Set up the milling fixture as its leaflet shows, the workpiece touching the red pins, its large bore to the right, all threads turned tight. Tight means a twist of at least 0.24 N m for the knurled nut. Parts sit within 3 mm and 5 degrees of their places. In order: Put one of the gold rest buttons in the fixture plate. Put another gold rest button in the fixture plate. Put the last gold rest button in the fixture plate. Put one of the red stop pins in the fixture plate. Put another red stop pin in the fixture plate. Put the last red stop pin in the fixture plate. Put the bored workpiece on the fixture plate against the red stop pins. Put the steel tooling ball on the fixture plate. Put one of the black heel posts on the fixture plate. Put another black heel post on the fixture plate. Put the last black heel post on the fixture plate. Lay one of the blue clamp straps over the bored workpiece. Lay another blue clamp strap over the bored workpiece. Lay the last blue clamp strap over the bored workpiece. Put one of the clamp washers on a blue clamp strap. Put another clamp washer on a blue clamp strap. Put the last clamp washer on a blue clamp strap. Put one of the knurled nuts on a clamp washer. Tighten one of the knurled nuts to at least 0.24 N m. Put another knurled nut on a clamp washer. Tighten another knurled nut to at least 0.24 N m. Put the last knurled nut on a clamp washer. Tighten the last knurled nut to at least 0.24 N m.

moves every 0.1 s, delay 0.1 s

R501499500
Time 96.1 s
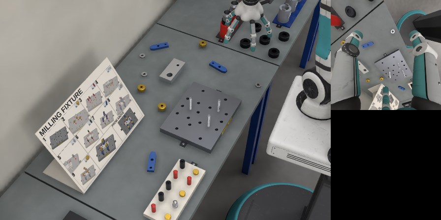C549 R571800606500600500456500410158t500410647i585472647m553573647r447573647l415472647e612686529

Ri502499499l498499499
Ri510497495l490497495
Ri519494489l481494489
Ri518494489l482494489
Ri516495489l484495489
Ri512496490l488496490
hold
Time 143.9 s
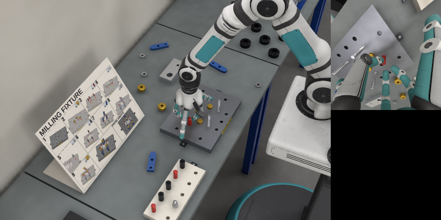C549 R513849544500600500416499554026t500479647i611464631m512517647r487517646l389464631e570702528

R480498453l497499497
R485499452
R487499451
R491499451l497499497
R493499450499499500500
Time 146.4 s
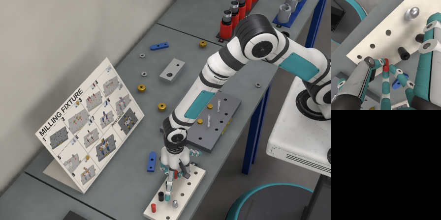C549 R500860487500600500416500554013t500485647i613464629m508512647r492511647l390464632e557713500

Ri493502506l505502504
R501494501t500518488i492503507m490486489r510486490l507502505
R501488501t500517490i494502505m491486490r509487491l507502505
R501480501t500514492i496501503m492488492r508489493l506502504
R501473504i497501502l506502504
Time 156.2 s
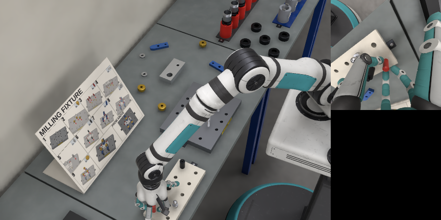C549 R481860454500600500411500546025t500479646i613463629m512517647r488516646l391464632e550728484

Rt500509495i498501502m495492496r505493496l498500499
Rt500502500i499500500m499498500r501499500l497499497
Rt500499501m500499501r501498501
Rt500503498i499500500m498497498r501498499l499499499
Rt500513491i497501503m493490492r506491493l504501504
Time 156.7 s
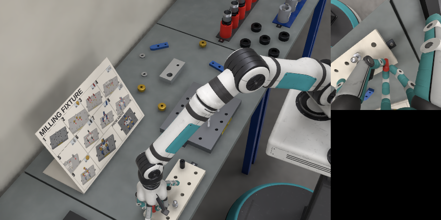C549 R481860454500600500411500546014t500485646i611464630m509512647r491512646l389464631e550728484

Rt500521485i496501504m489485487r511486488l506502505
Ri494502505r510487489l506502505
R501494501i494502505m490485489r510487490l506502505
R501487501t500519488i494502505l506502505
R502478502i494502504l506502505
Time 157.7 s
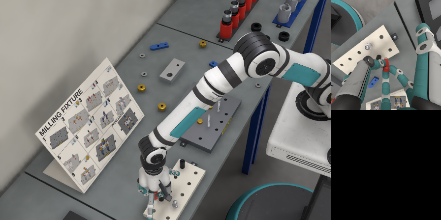C549 R484844460500600500411500546010t500488644i598468641m508511645r492511644l400467640e558716489

R523491546
R523496547i496502502
R523498548
R522498548500499500500
R522499548
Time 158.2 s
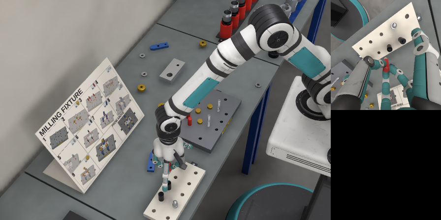C549 R496839485500600500411500545010t500488644i590471645m508511645r492511644l400467640e566704501

R521499548
R520499549
R520499549501499500500
R519499549
R518498550
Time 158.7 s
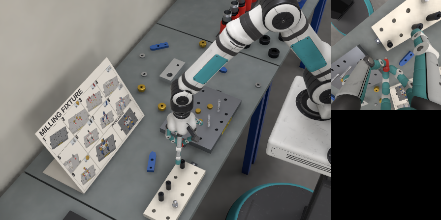C549 R507839511499600499410500544010t500488644i589471645m508511645r492511644l400467640e573698513

R517499550
R517499550
R517499550501499499500
R515498550
R514499551
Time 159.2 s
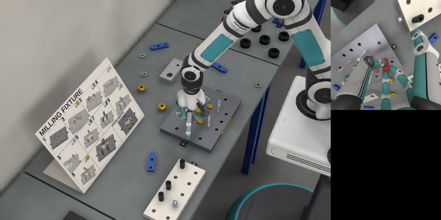C549 R516839538500600499410500543010t500488644i589471645m508511645r492511644l400467640e578696524

R514500551
R513502551501499500500
R512506550
R511516544
R509525537
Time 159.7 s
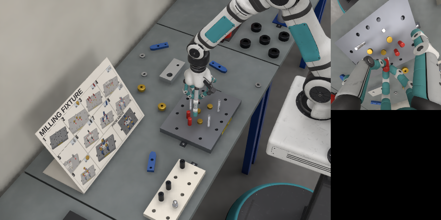C549 R523841565500600499409500542010t500488644i589471645m508511645r492511644l400467640e579698536

R506527522
R502522509
R501514502501499500500
R501507500
hold
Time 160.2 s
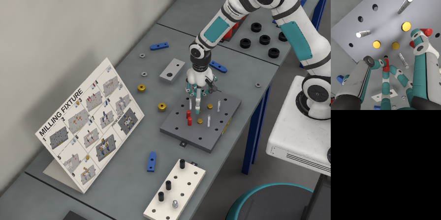C549 R526853576500600500409500541010t500488644i589471645m508511645r492511644l400467640e573705545

hold
hold
hold
R501500500500500501500
R501500501499500502500m491484488r510486489
R501501501499500502500
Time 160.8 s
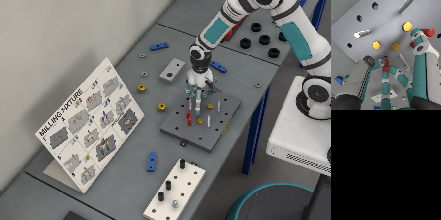C549 R526854576499600500409499541010t500488644i589471645m508511645r492511644l400467640e573706545

R502502501
R502503500
R501504500
R501504500
R501504500
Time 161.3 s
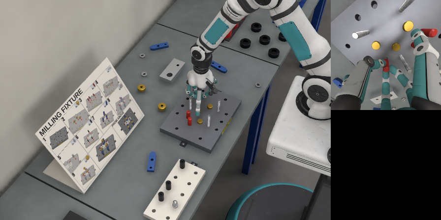C549 R526856576498600500409499541010t500488644i589471645m508511645r492510644l400467640e572707546

R501504500
R501504500
R501504500
R501504500
R501503500
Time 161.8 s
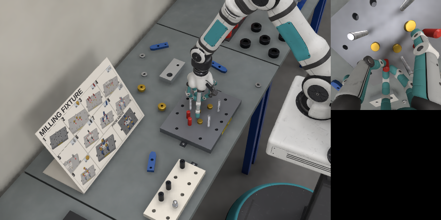C549 R526859576498600500409499541010t500488644i589471645m508511645r492510644l400467640e571708547

hold
R501501500
hold
hold
R501499500
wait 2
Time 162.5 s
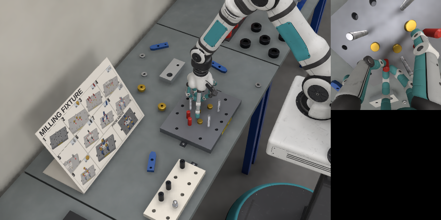C549 R526859576498600500409499541010t500487644i589471645m508511645r493510644l400467640e570709547

hold
R501499500
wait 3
Rt500513492m493489493r507490493
Rt500504498m498497498r502497498
Rt500499500m500501500r500501500
hold
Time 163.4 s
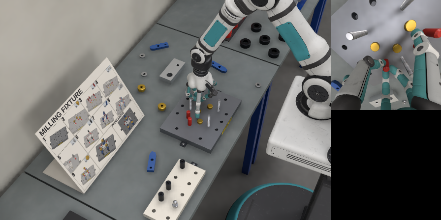C549 R526859576498600500409498541011t500487645i589471645m508512645r492511645l400467640e570709547

Rt500499500m500500499r500500499
Rm501500499r500500499
Rt500498500m501501500r499501500
Rt500498499m501501500r499502500
Rm501501500
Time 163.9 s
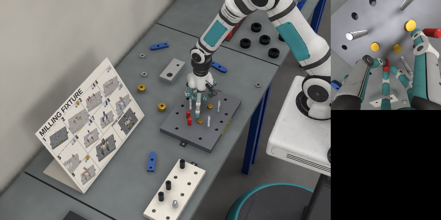C549 R526859576498600500409498541015t500484645i589471645m509513645r491512644l400467640e570709547

Rt500499500i503499499m501501500r499501500l498499499
Rt500498501i512496493m502502501r498502501l494498495
R501496500500500499500t500497502i513496492r498502502l491497493
R502490501t500497502i516495489m502502502r498503502l493498495
R503479504500500499500i512496491m501502501l494498495
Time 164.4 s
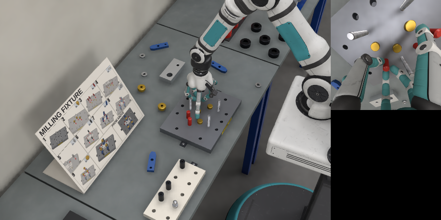C549 R526858576499600500409499541021t500481646i600468639m511515646r489515646l397466637e570708547

R504471510i509497493l496499496
R508476525t500499500i506498495l494498495
R511486540l494498495
R509494548i503499498
R504498549
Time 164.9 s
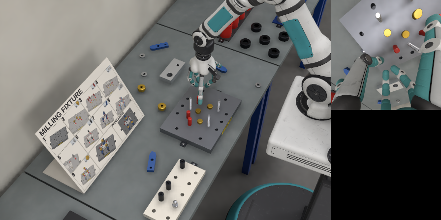C549 R529848589499600499409500541025t500479646i612464630m512517646r488516646l388463630e577704548

R499500549
R495500548
R490502545
R488506539
R491511526
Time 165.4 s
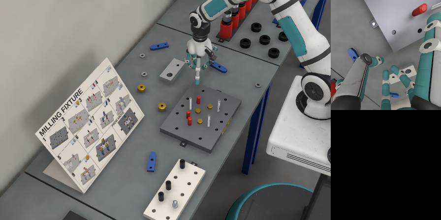C549 R526848615500600499409500541025t500479646i613464629m512517646r488516646l388463630e576713561

R495512514
R498509505
R500505501
hold
hold
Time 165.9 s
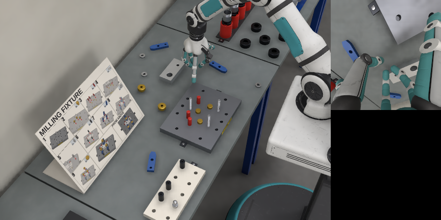C549 R524854621500600499409500541025t500479646i613464629m512517646r488517646l388463630e573720566

hold
hold
R500499499
hold
R500499499
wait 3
B500504500
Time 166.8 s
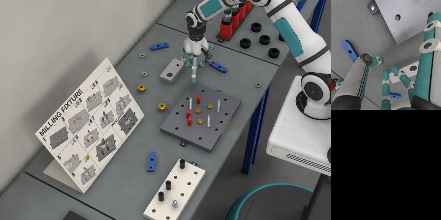C549 R524854620500600499409500541025t500479646i613464629m512517646r488517646l388463630e573720566

B501516500
B502531500
B504544499
B505552499
B505557500
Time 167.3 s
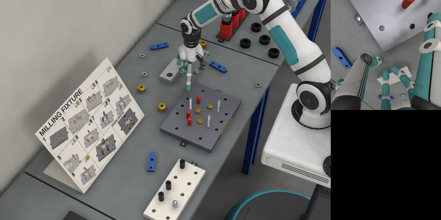C549 R517853608500600499409500541025t500479646i613464629m512517646r488517646l388463630e567720556

B504557500
R502499500 B504553499
B503544499
B502531500
B501516500
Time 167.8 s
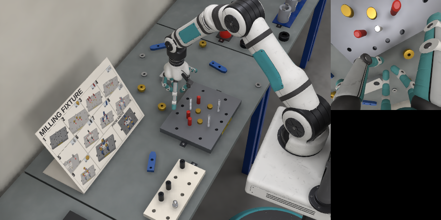C549 R503853583500600500409500541025t500479646i613464629m512517646r488517646l388463630e553720531

hold
hold
hold
hold
hold
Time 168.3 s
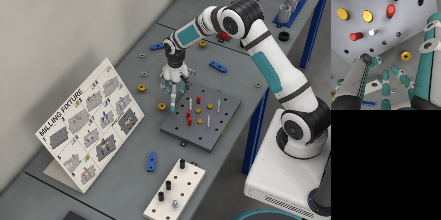C549 R502854582500600499409500542025t500479646i613464629m512517646r488517646l388463630e551720528

hold
hold
R501499500500501500500m501501500r499501500
R501497500500505500500t500496500m503503500r497504500
R501494501501510500500t500492500m505506500r495506500
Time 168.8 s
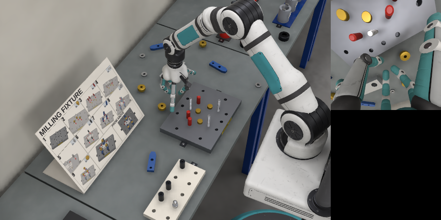C549 R502853582500600499410500543026t500479646i613464629m512517646r488517646l388463630e551720528

R501492506501518500500t500490500m506508500r494508500
R500493511500527500500t500489500m507510500r493509500
R500495515499532500500t500489500m507510500r493510500
R500498517500534500500t500488500m507510500r493510500
R500498517500534500500t500488500m507510500r493510500
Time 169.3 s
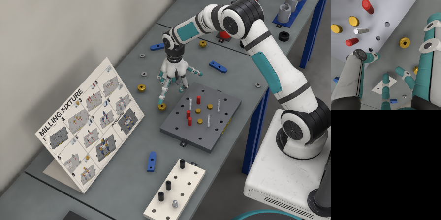C549 R502851588500600500437500578055t500464646i613464629m521528646r479528646l388463630e552720529

R500499517500534500500m505508500r494508500
R501499517500534500500
R501499517501535500500
R500499517501535500500
R500499517500534500500
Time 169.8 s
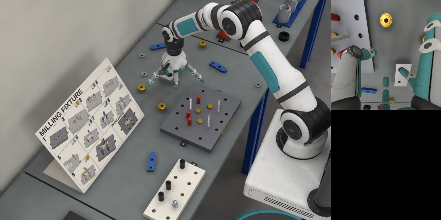C549 R501850597500600500498500600076t500454646i613464629m527537646r473538646l388463630e552725533

R500500517500534501500
R500499518501534501500
R500499517500534500500
R500498517500535500500
R500499517500535500500
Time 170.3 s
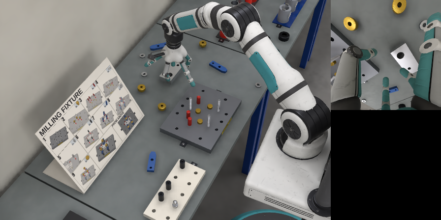C549 R501851607500600499559500581077t500454646i613464629m527538646r472538646l388463630e552731538

R500499517501534500500
R500500517501534500500
R500500517500534500500
R500501517500534500500
R500502516500535500500
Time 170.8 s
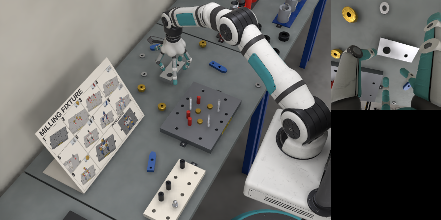C549 R501851617500600499596500528077t500454646i613464629m527538646r472538646l388463630e552739542

R500504516501535500500
R500506515501534500500
R500510511500533500500
R500512507500531500500
R500513503501523500500
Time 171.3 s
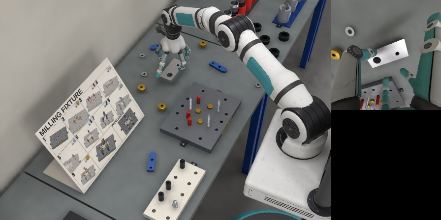C549 R501855625500600499594499465077t500454646i613464629m527538646r472538646l388463630e551750547

R501512501501514500500
R501509499
R501505499
R500501499
hold
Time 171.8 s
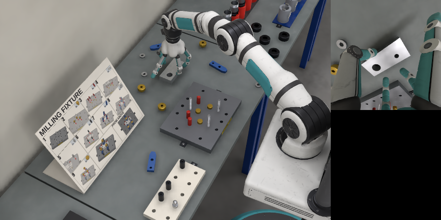C549 R501860626501600500586499449077t500454646i613464629m527538646r472538646l388463630e551755548

hold
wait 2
R500504499501501501500
R500509499
R501512499
R501512499
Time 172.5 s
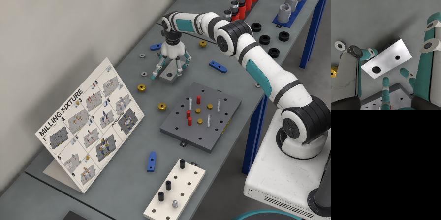C549 R500863626500600500586500448077t500454646i613464629m527538646r472538646l388463630e551756548

R501509499
R500504499
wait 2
R501499499t500501500m500499500r501499500
Rt500505500m497496500r503496500
Rt500508500m495493500r505493500
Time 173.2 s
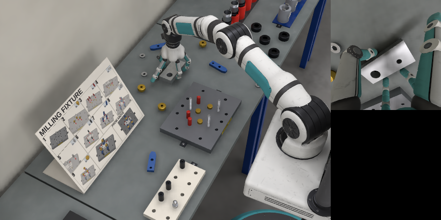C549 R500867626500600501586500448077t500454646i613464629m527538646r473538646l388463630e550759549

Rt500511500m494491500r506491500
Rt500510500m494491500r507491500
Rt500506498i499500501m498497499r503497499
Rt500515493i496501504m493490495r507490495l503501502
Rt500524488i494502505m489484491r511483491l506502505
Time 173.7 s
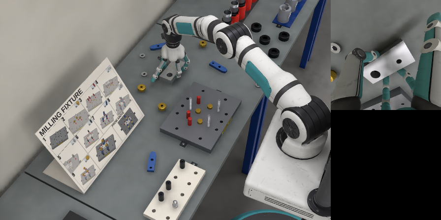C549 R500867626500600501586501448061t500461648i613464629m522531647r478532647l388463630e550759549

Ri493502506m489483492l508503506
Rt500525489i494502505m489482492r511482492l506502504
Ri494502505r510482492l503501502
Ri494502505r510481492
Ri494502504m490481492r509481492l498500499
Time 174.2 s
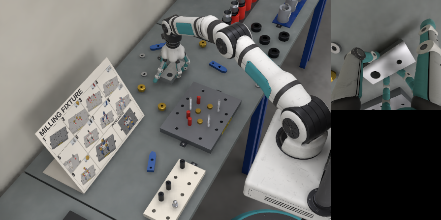C549 R500867626500600500586500448058t500463646i605466636m520531646r480531646l402468641e550759549

hold
hold
hold
R500497498i504499497m491481492
hold
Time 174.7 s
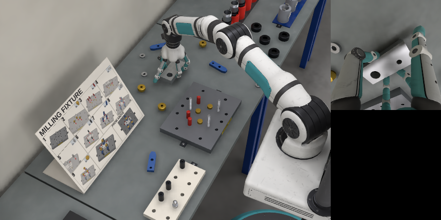C549 R500867626500600500586500448058t500463646i594469644m520530646r479531646l400468640e550759549

Rm492481492r508480492l501500500
hold
hold
R501492499500499500500m492480492l503501502
R501486499500496500500r508480492l505501503
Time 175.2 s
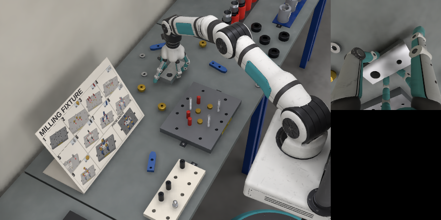C549 R500867626500600500586500448058t500463646i594470644m520530646r479530646l401468640e550759548

R501477498500486500500
R502471496500476500500
R504467491500469500500
R506466486500465500500m493480492r507480492l501501501
R509468480500463500500
